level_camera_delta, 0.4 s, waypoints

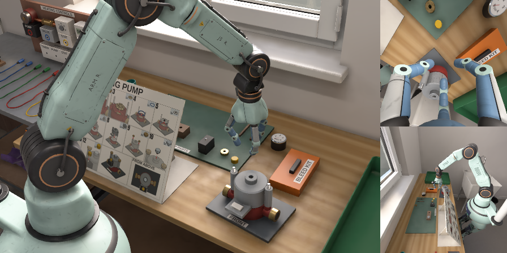R 108 791 983, 0 100 0, 95 0 -31, 47, tips 0 -30 147, 28 16 147, -28 16 147. Base. Camera 936, -4 59 80, 100 7 0

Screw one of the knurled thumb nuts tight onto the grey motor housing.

R464533575501420500486t500507499i491495498m509495498 B500500500
